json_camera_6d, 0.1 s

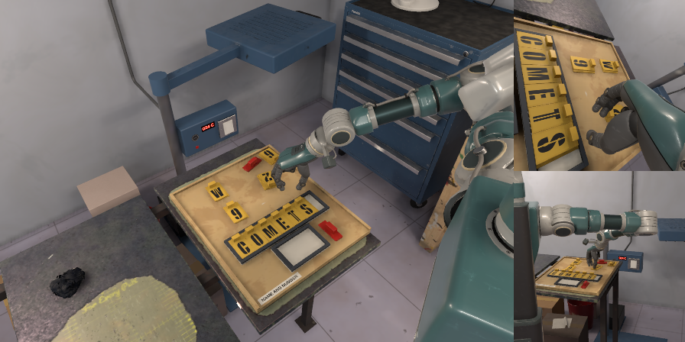R 93 40 1018, 2 74 68, -99 -8 12, 29, tips 15 25 124, 24 69 125, 6 69 125, -10 41 65, -21 39 59. Camera 808, -4 -72 -69
{"arm": {"position": [0.093, 0.040, 1.018], "rotation": [-0.142, 0.672, -0.727, -0.990, -0.084, 0.116], "gripper": 0.029, "thumb": [0.015, 0.025, 0.124], "index": [0.024, 0.069, 0.125], "middle": [0.006, 0.069, 0.125], "ring": [-0.010, 0.041, 0.065], "little": [-0.021, 0.039, 0.059]}}

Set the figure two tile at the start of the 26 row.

{"arm": {"position": [0.088, 0.036, 1.022], "rotation": [0.102, 0.674, -0.732, -0.995, 0.078, -0.066], "gripper": 0.029, "thumb": [0.015, 0.024, 0.124], "index": [0.024, 0.069, 0.125], "middle": [0.006, 0.069, 0.125], "ring": [-0.010, 0.041, 0.066], "little": [-0.021, 0.039, 0.058]}}
